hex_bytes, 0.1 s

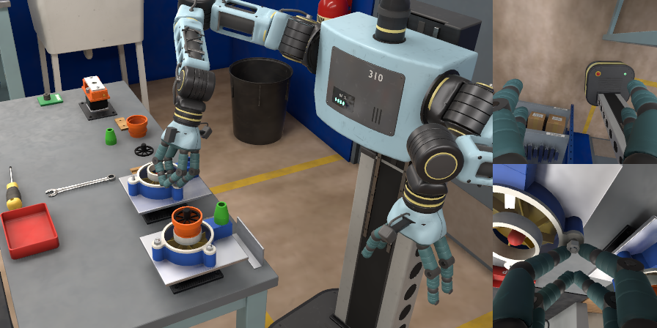R -143 716 1036, -24 92 -32, 80 0 -60, 7, tips 16 -12 131, 19 11 131, -19 4 131, -19 -7 131. L 280 638 689, 0 100 0, -64 0 77, 112, tips 19 66 131, 19 -66 131, -19 -66 131, -19 66 131. Base. Camera 1682, 2 54 84, 100 -3 0

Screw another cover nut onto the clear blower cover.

8087CF7FD9137EEA8FFFF800800800800800800800800800800800800800800800800800800000800800800800800800800800800800800800800800800
